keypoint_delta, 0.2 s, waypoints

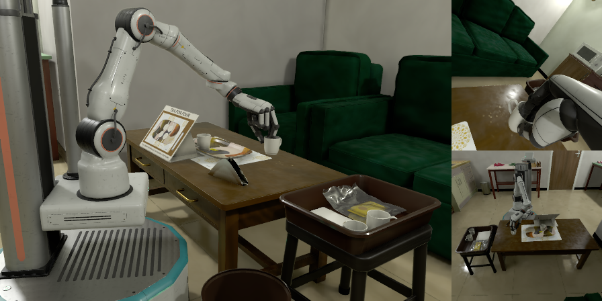R 157 376 1518, 22 97 -8, 90 -23 -38, 2, tips 21 53 176, 34 75 178, 9 78 178, -15 61 79, -31 59 72. Base. Camera 490, 0 27 96, 100 -1 0

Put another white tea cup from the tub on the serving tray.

R461499554501499499493502502t502517494i498491497m499494497r500501500l501500500 B500500500
